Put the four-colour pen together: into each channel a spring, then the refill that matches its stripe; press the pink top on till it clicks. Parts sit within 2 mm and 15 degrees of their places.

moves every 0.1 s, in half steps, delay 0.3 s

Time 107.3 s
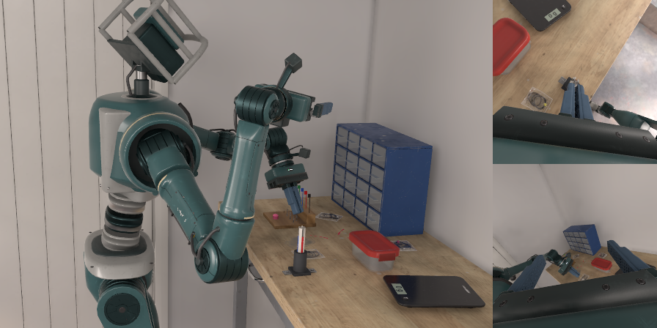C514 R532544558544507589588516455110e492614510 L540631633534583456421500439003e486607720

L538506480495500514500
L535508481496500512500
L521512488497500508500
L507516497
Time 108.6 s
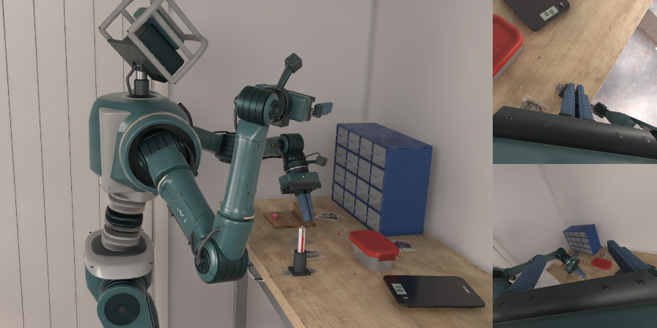C514 R532544558544507589588516455110e492614510 L546635629526584453421490439003e489608713

hold
L499502502502500501509
L497504501
L498504499
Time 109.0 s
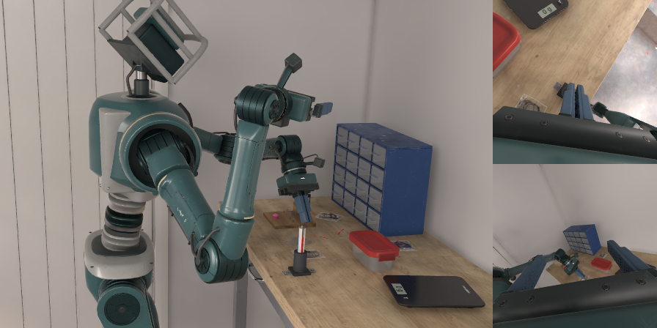C514 R532544558544507589588516455110e492614510 L546636628525584453421490439003e489608713

L498504499500500500509
hold
hold
hold
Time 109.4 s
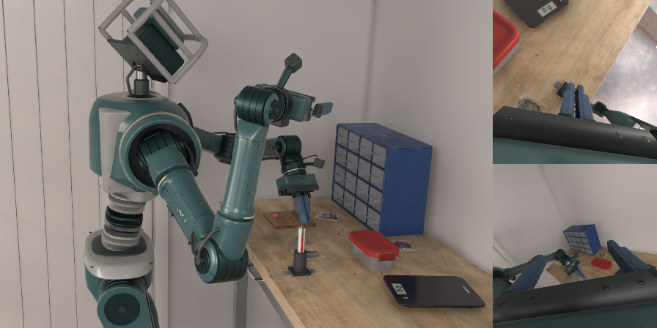C514 R532544558544507589588516455110e492614510 L545636628525585453421490439004e489608713

L500500500500500500516
hold
hold
hold
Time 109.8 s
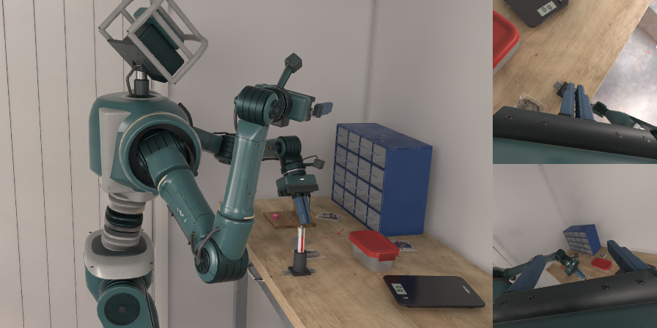C514 R532544558544507589588516455110e492614510 L545637628525585453421490439013e489608713

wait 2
L500482510500498500497
L500468524502494501496
L501470552505486503500
L503488577508478506500
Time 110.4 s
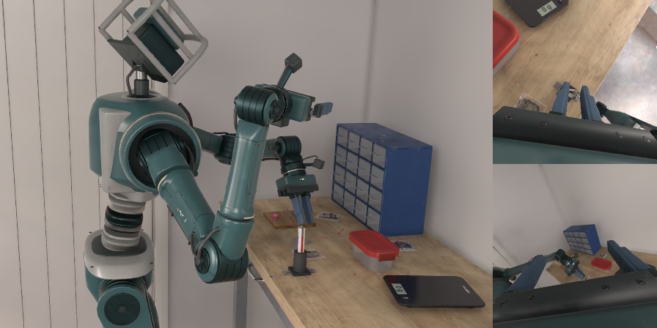C514 R532544558544507589588516455110e492614510 L545637628525585453421490439020e489608714

L504496600512472508500
L504500614513470509500
L502500618512470511500
L502502618512470511500
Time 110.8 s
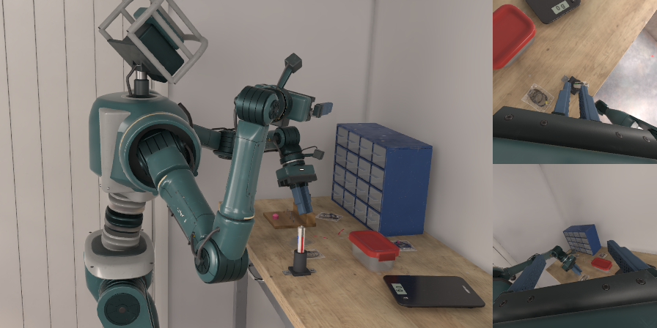C514 R532544558544507589588516455110e492614510 L546632641528587460429491430016e486604722

L503502616511468512500
L504500617511468512500
L506500615509468511500
L503500616508470513500
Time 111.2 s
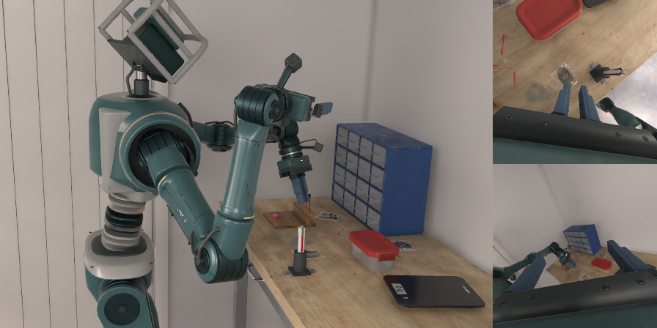C514 R532544558544507589588516455110e492614510 L546632665529592474447493415016e479601732

L503502616508470513500
L503500616507468515500
L504500614507468515500
L504500614507468515500
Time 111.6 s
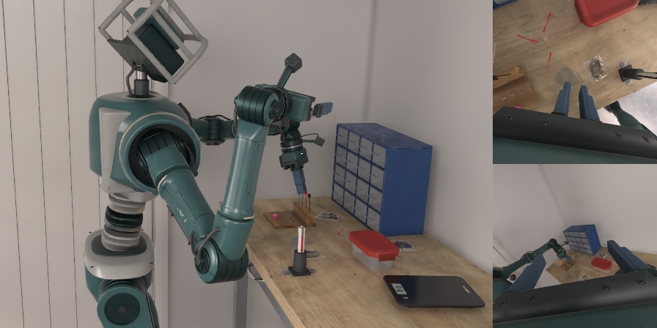C514 R532544558544507589588516455110e492614510 L547632690524596486468494405016e472597739

L502502613507470515500
L502500613504470515500
L504500614504470515500
L503504612503470514500
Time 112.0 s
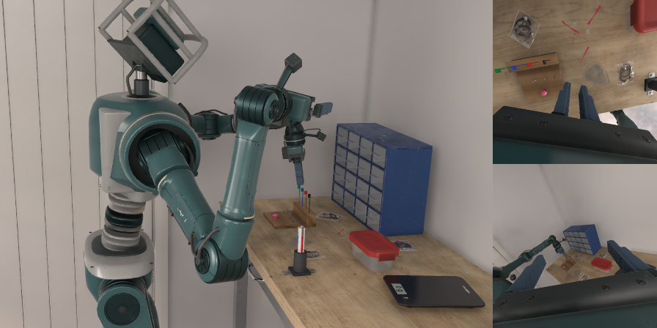C514 R532544558544507589588516455110e492614510 L548632714516599495492496400016e470594741

L503518604503470514500
L503532594503472514500
L503540563500480510500
L503538531502490504500
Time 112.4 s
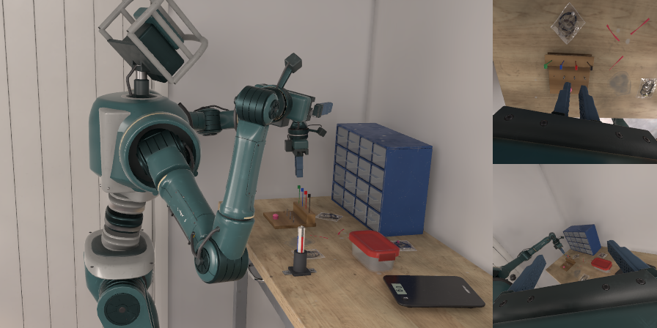C514 R532544558544507589588516455110e492614510 L549633737506600499513498401016e472591741

L500526510502496501500
L501510503
hold
hold
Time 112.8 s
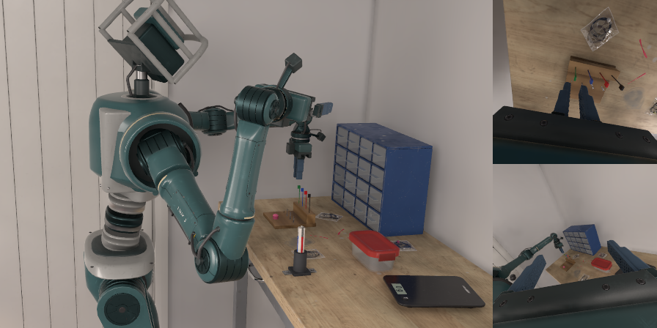C514 R532544558544507589588516455110e492614510 L549641749500600500526500403016e475591738

L502510497499500497500
L502522497499500494500
L501528498501500496500
L501524498
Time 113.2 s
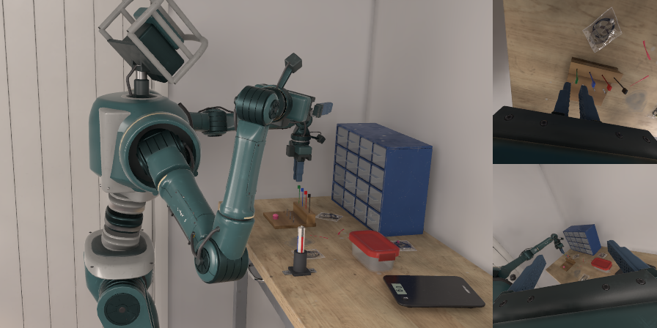C514 R532544558544507589588516455110e492614510 L550641749500600500526500403016e475592738

L501516498
L501508498
hold
hold
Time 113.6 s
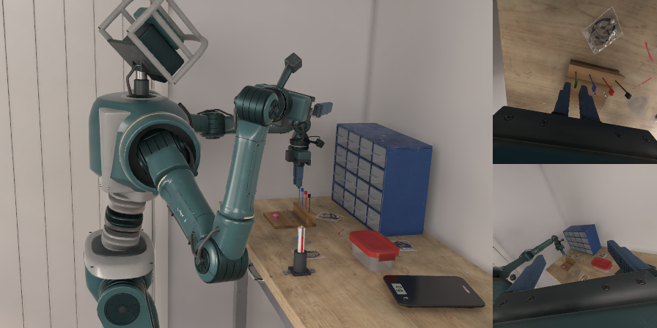C514 R532544558544507589588516455110e492614510 L550646748502600500526499403016e474594738

L500500500500500500484
hold
hold
hold
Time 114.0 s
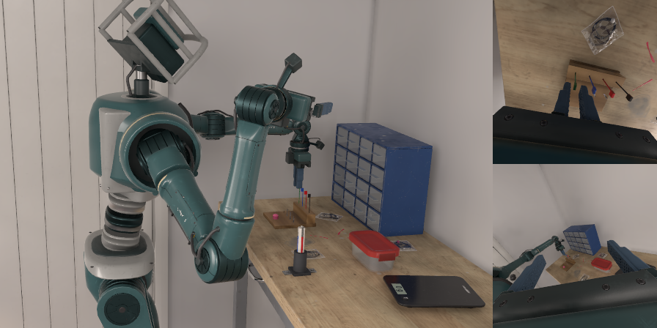C514 R532544558544507589588516455110e492614510 L550647748502600500526499403016e474594738

hold
hold
L498476499
L497448501
L496418502498510499500
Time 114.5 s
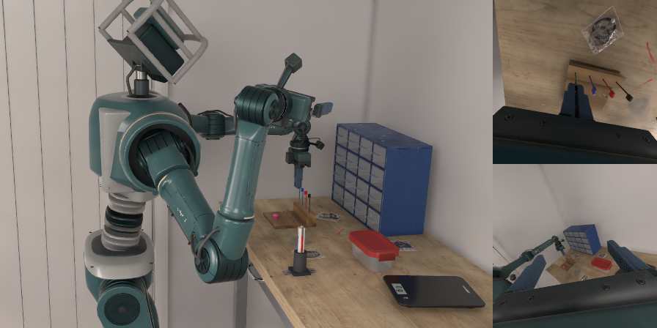C514 R532544558544507589588516455110e492614510 L550647748502600500526499403003e474594738

L497404501499522502500
L497396498499530502500
L496400488499536502500
L494410467500538500500
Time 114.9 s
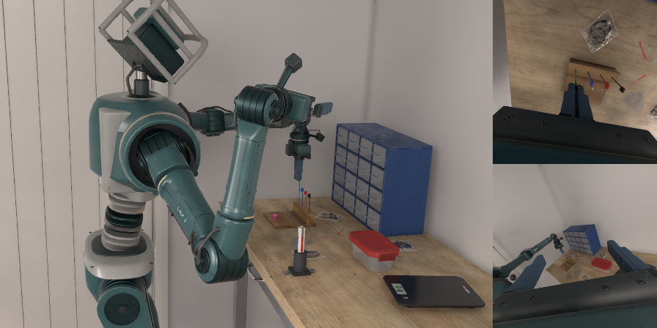C514 R532544558544507589588516455110e492614510 L549635748503600499521499402003e474588740

L494428442502538501500
L494458421501538503500e502478501
Re500500500 L497482406499538502500e501476498
L498498401499538502500e506484495
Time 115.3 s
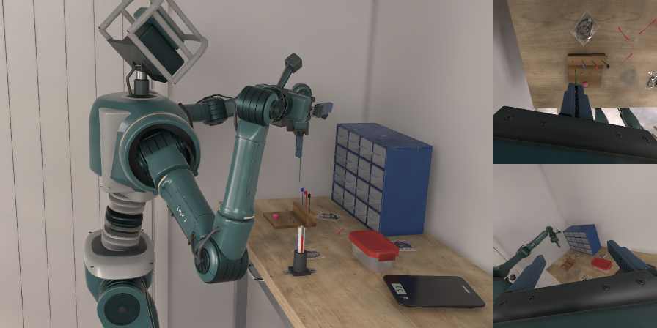C514 R532544558544507589588516455110e492614510 L548615744502600499496499400003e475580740

L496500400499538502500e511482491
L497500398499538502500e517482485
L497500398499538502500e517488482
L497504398499538502500
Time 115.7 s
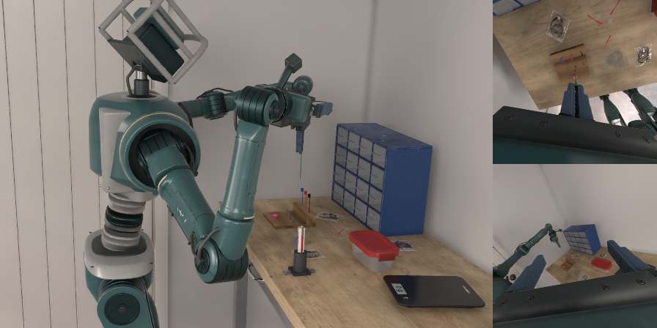C514 R532545558544507589588516455110e492614510 L547611725501600500469500405003e476576739

L498500397500540500500
L498498397500540500500e529484469
L497500398500538500500e528476466
L497500398500538500500e533486459
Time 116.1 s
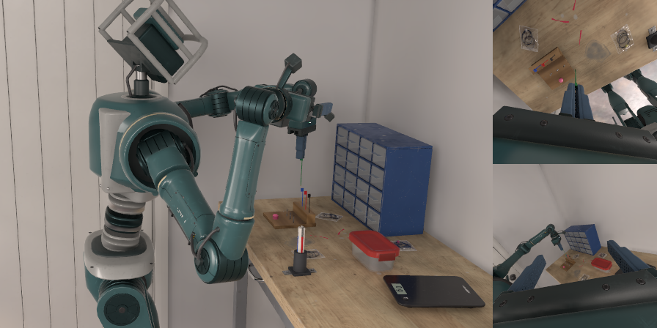C514 R532544558544507589588516455110e492614510 L546611703500600500444500417003e481575734

L497500398499538502500
L498500397499538502500
L497500398500538500500
L498500397500538500500
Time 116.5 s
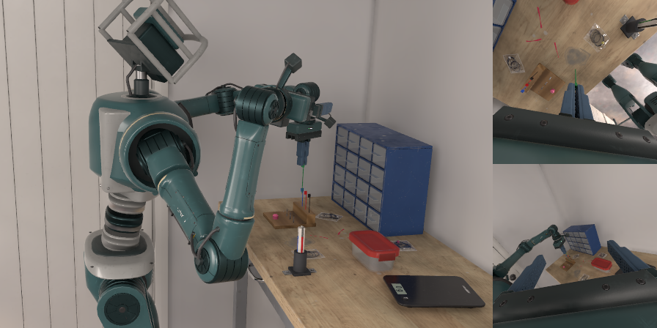C514 R531544558544507589588516455110e492614510 L545611682500600500423500437003e488572725

L498500397500538500500
L498500397500538500500
L498500397501538498500
L498500397501538498500
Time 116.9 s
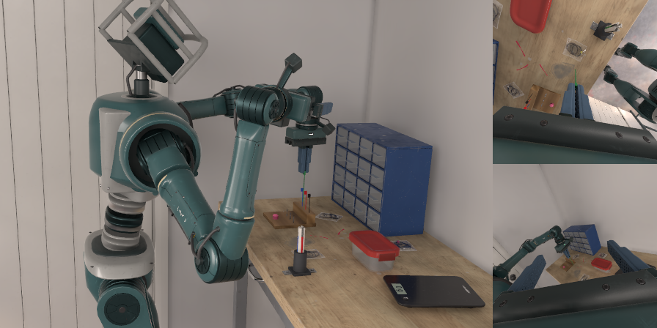C514 R531544558544507589588516455110e492614510 L545611660499600501408500460003e496571712

L499502402500536500500
L505504426500528500500
L510508454500524500500
L508506478500538500500
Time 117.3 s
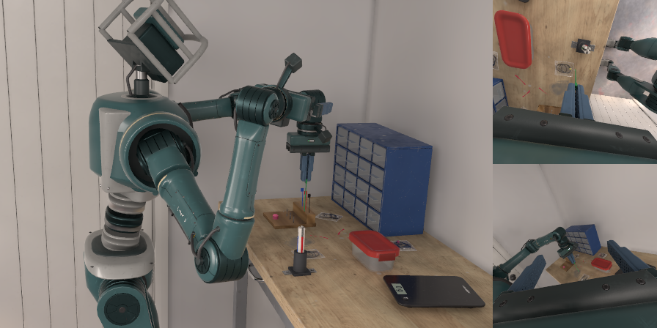C514 R532544558545507589588516455110e492614510 L544611639500600502401500487003e501570695

L503504492500560500500
L501502498500584500500
L502502501499602502500
L502502501499610502500
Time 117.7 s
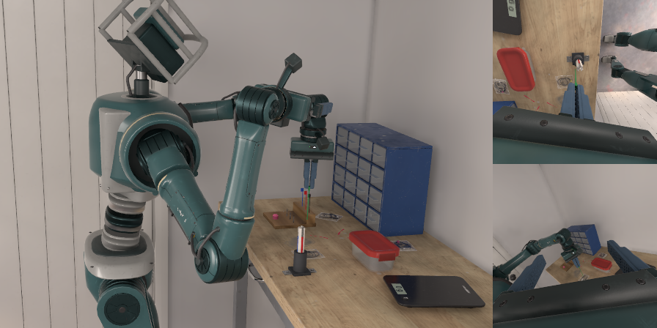C514 R532544558544507589588516455110e492614510 L545613630500600502401500513003e502570689

L500502500499610502500
L500504500500596500500
L500502500500576500500
L500502500502544501500
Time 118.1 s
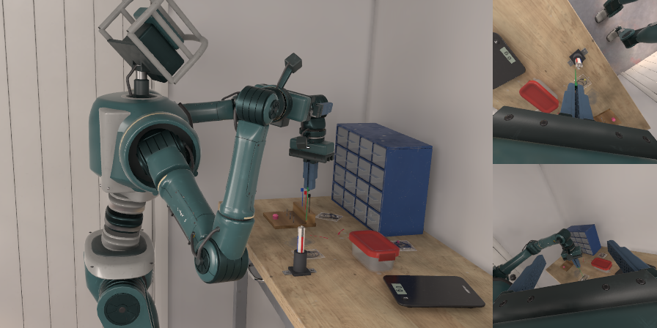C514 R532544558544507589588516455110e492614510 L545613630502600501434501575003e502570690

hold
L500500500500504500500
hold
hold
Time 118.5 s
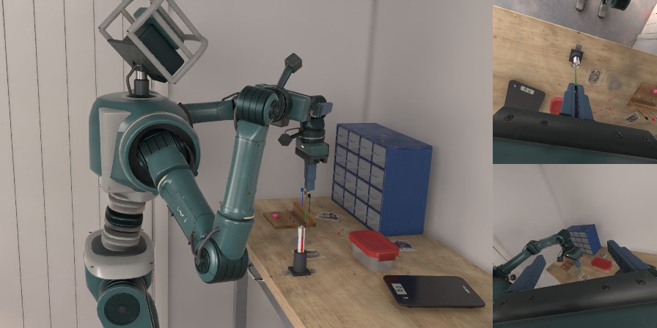C514 R532544558544507589588516455110e492614510 L545614630502600501474500597003e502571690

hold
L496502499
L491504499499500497500
L493508500
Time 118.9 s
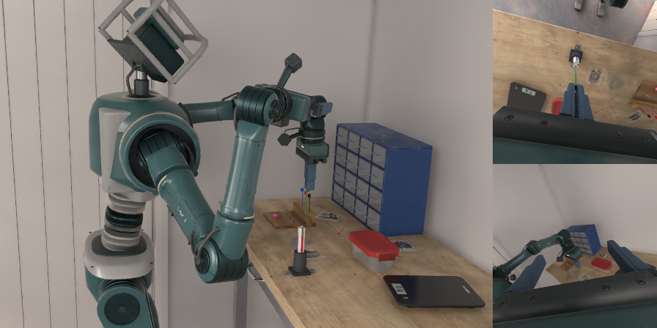C514 R532544558544507589588516455110e492614510 L545613630503600500475500597003e502571690

L497510501
L500512500
L500512500
L500512500
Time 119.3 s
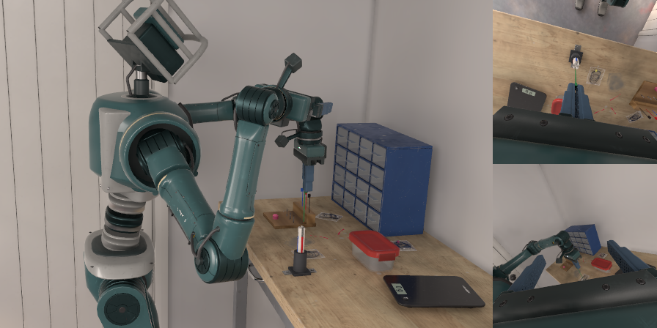C514 R531544558544507589588516455110e492614510 L544615630504600500475501597003e502572692

L499512502
L500512500
L502512501
L500508500
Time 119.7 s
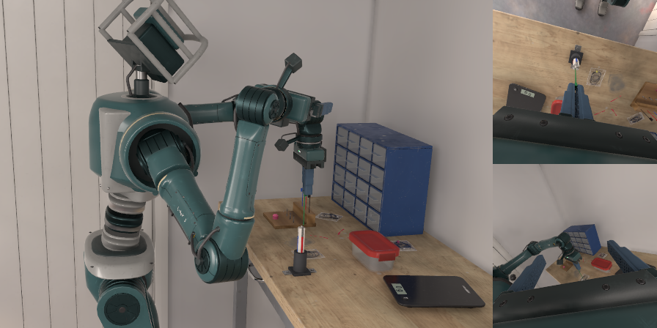C514 R532544558544507589588516455110e492614510 L544617630504600500475501597003e502573692

hold
L500500500
hold
hold
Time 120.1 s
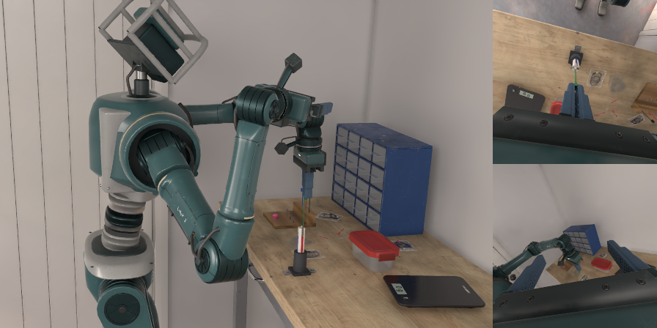C514 R532544558544507589588516455110e492614510 L544619630504600500475501597003e502574692

hold
L500502500
L501504498
L502504501
L500502500
L500502500
hold
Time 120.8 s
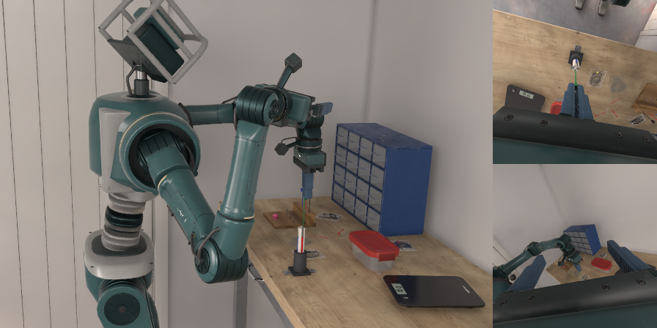C514 R532544558544507589588516455110e492614510 L544620630504600500475501597003e502574692

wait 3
L500502500
L500506500
L500508500
L502506501
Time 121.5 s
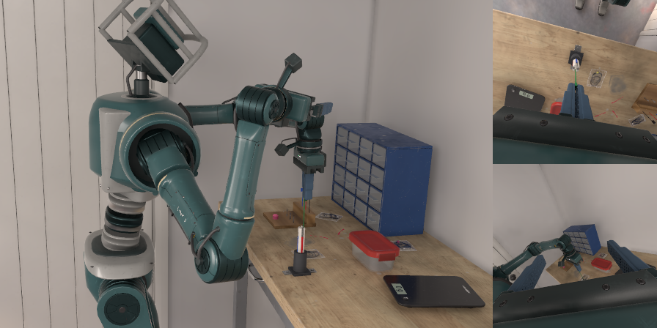C514 R532544558544507589588516455110e492614510 L544620630504600500475501597003e502574692

L500504500
hold
hold
L500518500500502500500
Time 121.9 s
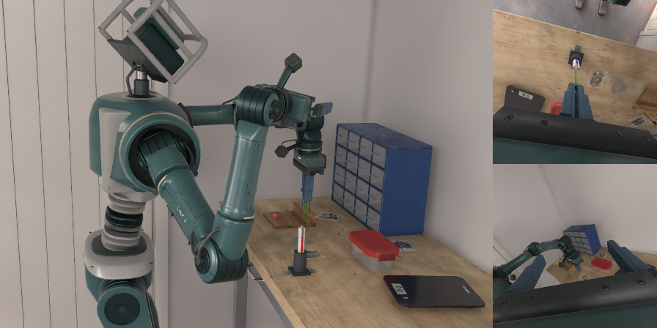C514 R532544558544507589588516455110e492614510 L545621630504600500475501597003e502575692

L500538500
L501554503
L502558501
L502550501
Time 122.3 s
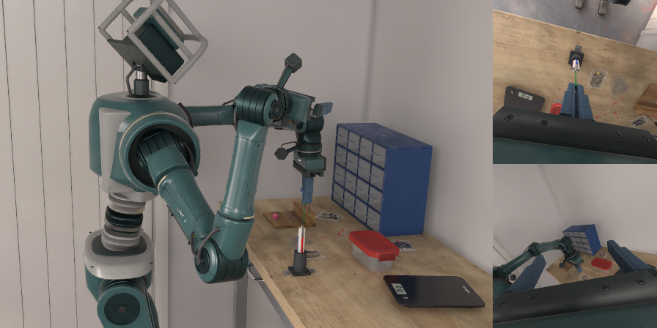C514 R531544558544507589588516455110e492614510 L544625630504600500476501597003e502577692

L501538498
L500522500
L500512500
hold
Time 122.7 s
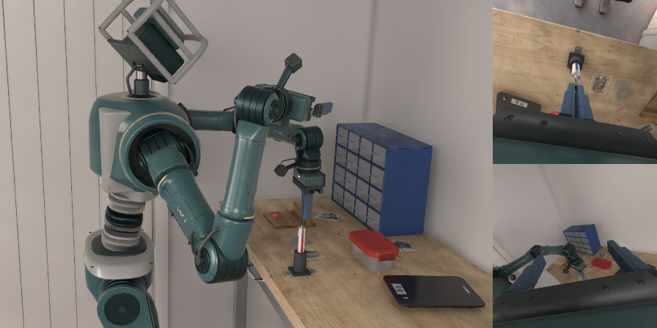C514 R532544558544507589588516455110e492614510 L545635630504600500476501597003e502582693

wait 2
L500502500
L502506501501496503500
L502508501501494503500
L500510500
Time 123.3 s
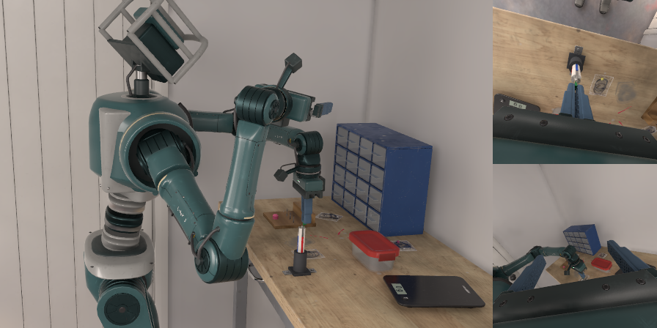C514 R532544558544507589588516455110e492614510 L545637630504600500476501597003e502583693

L500510500
L500510500
hold
L500504500
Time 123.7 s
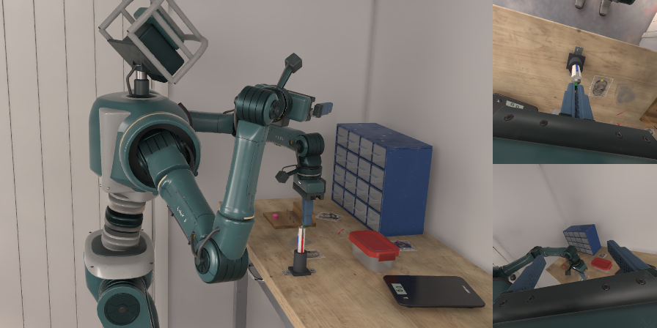C514 R532544558544507589588516455110e492614510 L545639630502600500473500596003e502584692

hold
L500500500
hold
L502500501500500500513
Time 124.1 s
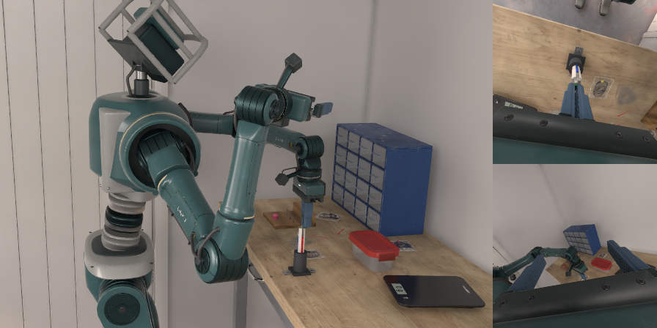C514 R532544558544507589588516455110e492614510 L545640630502600500473500596003e502584692

L500500500
hold
hold
hold
hold
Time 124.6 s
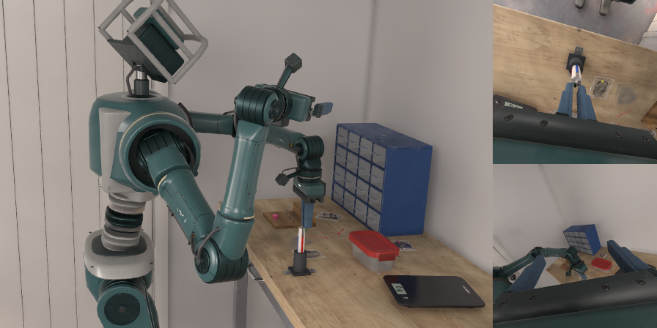C514 R532544558544507589588516455110e492614510 L545640630503600500473501596016e502584692

L501484506500496500500
L499470512499490502500
L496474524498480503500
L495490533498470506500
L496500541498464506500
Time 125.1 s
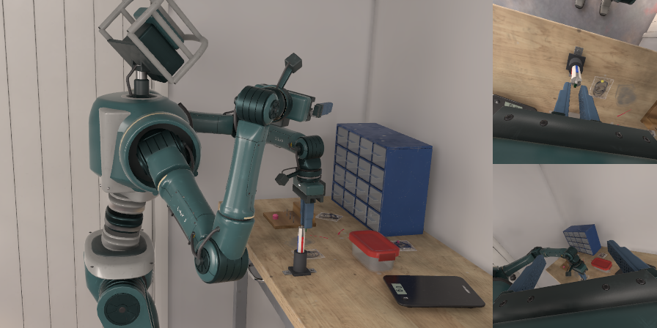C514 R532544558544507589588516455110e492614510 L545638631503600500471501596016e502583693

L494502540498462506500
L493502542497462505500
L494504540497462505500
L496504541495462507500
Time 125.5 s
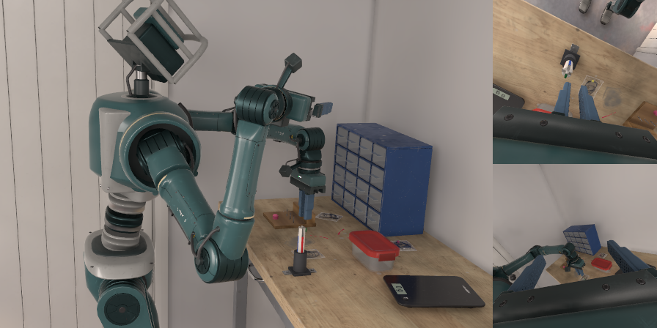C514 R532544558544507589588516455110e492614510 L544636638499600499451501587016e500583700

L496504541495462507500
L495502543495462504500
L496504541495462504500
L494504540495462504500
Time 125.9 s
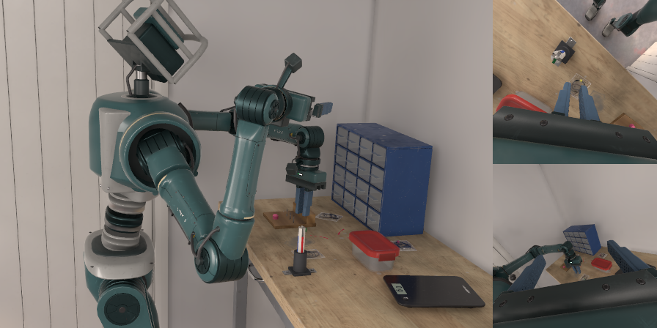C514 R532544558544507589588516455110e492614510 L543636646495600495429500571016e498585708

L494504540495462504500
L496504541493462503500
L496504541493464503500
L495504543493464503500
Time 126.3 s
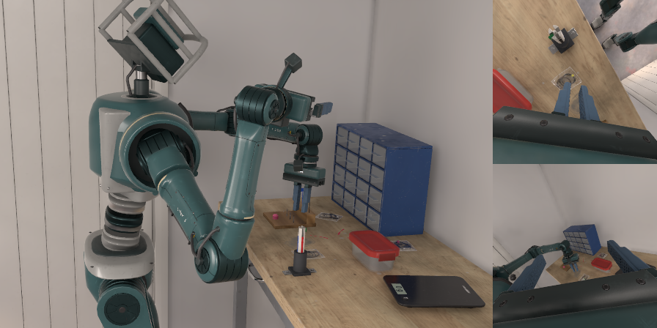C514 R532544558544507589588516455110e492614510 L542637655495599490412500548016e493586716

L496504541494462501500
L496504541494462501500
L496502541494462501500
L496502541493464500500
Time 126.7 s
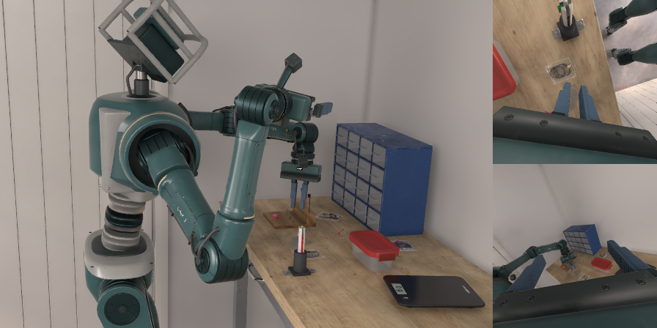C514 R532544558544507589588516455110e492614510 L542638663496599483403500523016e488588725

L495504543493464500500
L495504543493462500500
L495504543494462498500
L496504541494462498500
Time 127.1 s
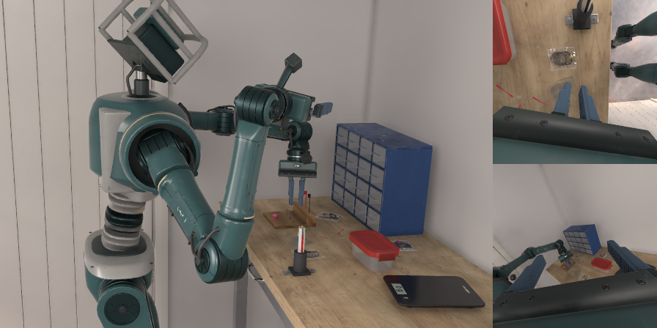C514 R532544558544507589588516455110e492614510 L541638672501598478400500496016e481589733

L496504541494462498500
L497504544494462498500
L497502544495464497500
L497504544495462497500
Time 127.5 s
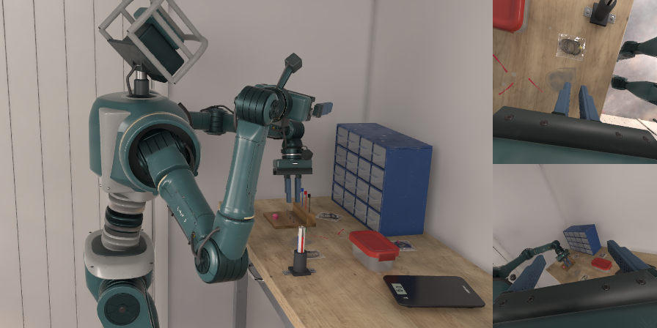C514 R532544558544507589588516455110e492614510 L540639681508596475405500469016e473590740

L495504543493462495500
L495504543493462495500
L495502543496464495500
L495504543496464495500
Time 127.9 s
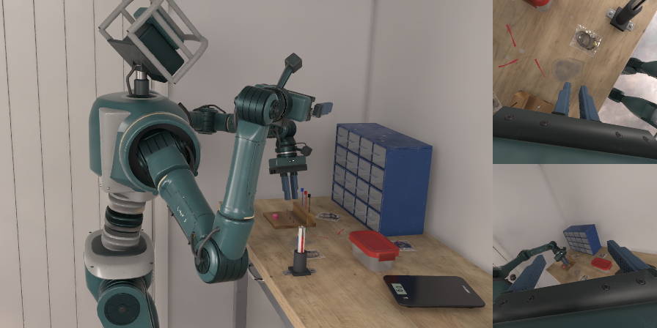C514 R532544558544507589588516455110e492614510 L539640690517595474417500444016e465591745

L497504544496462495500
L495504543496462495500
L495504543496462495500
L495504543497462493500
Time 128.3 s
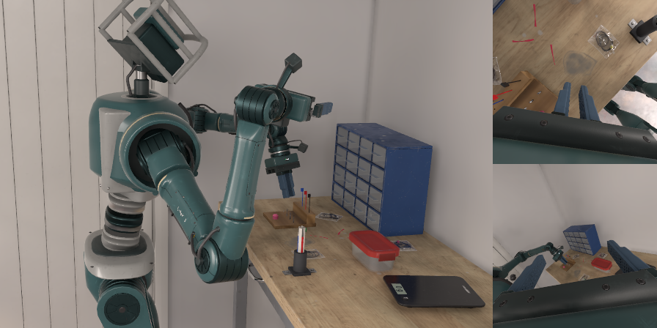C514 R532544558544507589588516455110e492614510 L538640699528593477435500424016e457591749

L497502544497462493500
L494502544497464493500
L495504545499462494500
L495506543500462493500
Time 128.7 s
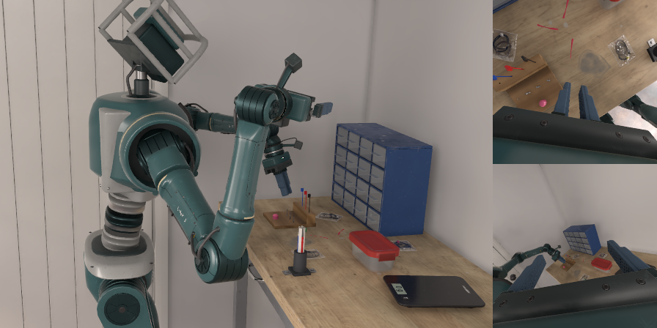C514 R532544558544507589588516455110e492614510 L537641708537591483458500409016e450591752

L497506544500462493500
L497508544500462493500
L497510544500462493500
L498512542500464493500
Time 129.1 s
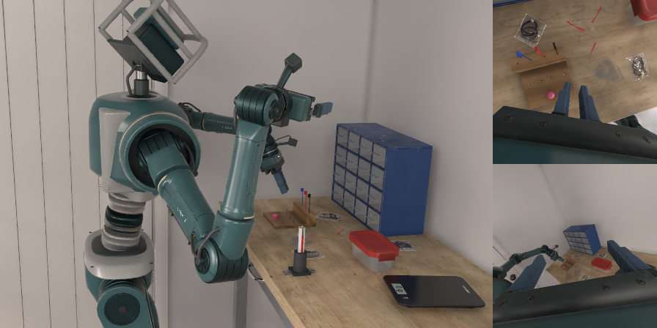C514 R532544558544507589588516455110e492614510 L536642717545589493484500401016e444591754

L501516542503464492500
L503520538503462492500
L505526535502462494500
L507530529502462494500
